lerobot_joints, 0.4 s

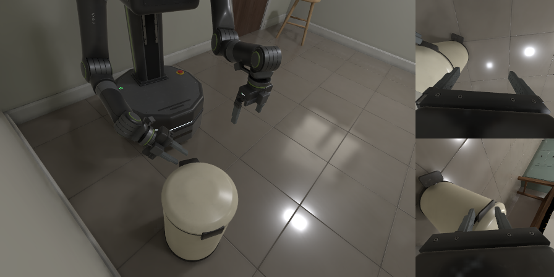R joints 7 14 80 60 -56 10, 547 -200 371, 53 59 -60, 18 62 77, 44. L joints 46 -13 66 -6 -111 17, 598 42 511, 0 0 -100, 0 100 0, 110. Torso joints 365. Camera 936 -452 992, -48 47 -74, 59 80 12
{"right_j1.pos": 7.1, "right_j2.pos": 13.5, "right_j3.pos": 80.5, "right_j4.pos": 59.5, "right_j5.pos": -56.3, "right_j6.pos": 9.6, "right_grip.pos": 40, "left_j1.pos": 46.3, "left_j2.pos": -13.0, "left_j3.pos": 66.4, "left_j4.pos": -5.5, "left_j5.pos": -110.9, "left_j6.pos": 17.5, "left_grip.pos": 100, "t1.pos": 364.9}

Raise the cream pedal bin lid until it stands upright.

{"right_j1.pos": 10.4, "right_j2.pos": 11.3, "right_j3.pos": 73.9, "right_j4.pos": 59.2, "right_j5.pos": -54.2, "right_j6.pos": 6.6, "right_grip.pos": 40, "left_j1.pos": 46.2, "left_j2.pos": -13.1, "left_j3.pos": 66.5, "left_j4.pos": -5.5, "left_j5.pos": -110.9, "left_j6.pos": 17.5, "left_grip.pos": 100, "t1.pos": 365.0}
